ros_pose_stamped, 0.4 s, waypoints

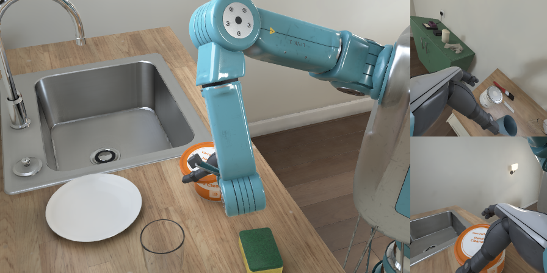R 226 -489 111, -28 -75 -60, -96 17 24, 96, tips 15 -25 116, 21 118 116, 4 119 118. L 517 61 304, -6 -88 -48, -93 -13 35, 96, tips 15 12 123, 21 -106 124, 4 -106 125. Camera 929 -170 755, -72 -33 -61, -42 91 1
right_pose: {position: {x: 0.2264, y: -0.4886, z: 0.1112}, orientation: {x: 0.613, y: -0.650, z: 0.197, w: 0.404}}
right_gripper: {position: 0.0960}
right_thumb: {thumb_x: 0.0152, thumb_y: -0.0249, thumb_z: 0.1159}
right_index: {index_x: 0.0208, index_y: 0.1179, index_z: 0.1163}
right_middle: {middle_x: 0.0043, middle_y: 0.1191, middle_z: 0.1176}
left_pose: {position: {x: 0.5170, y: 0.0607, z: 0.3038}, orientation: {x: 0.703, y: -0.495, z: 0.263, w: 0.438}}
left_gripper: {position: 0.0960}
left_thumb: {thumb_x: 0.0151, thumb_y: 0.0119, thumb_z: 0.1231}
left_index: {index_x: 0.0212, index_y: -0.1056, index_z: 0.1243}
left_middle: {middle_x: 0.0041, middle_y: -0.1061, middle_z: 0.1253}

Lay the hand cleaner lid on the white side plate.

right_pose: {position: {x: 0.2261, y: -0.4885, z: 0.0974}, orientation: {x: 0.613, y: -0.650, z: 0.198, w: 0.402}}
right_thumb: {thumb_x: 0.0153, thumb_y: -0.0252, thumb_z: 0.1158}
right_index: {index_x: 0.0207, index_y: 0.1179, index_z: 0.1162}
right_middle: {middle_x: 0.0044, middle_y: 0.1192, middle_z: 0.1175}
left_pose: {position: {x: 0.5167, y: 0.0609, z: 0.3040}, orientation: {x: 0.703, y: -0.495, z: 0.264, w: 0.438}}
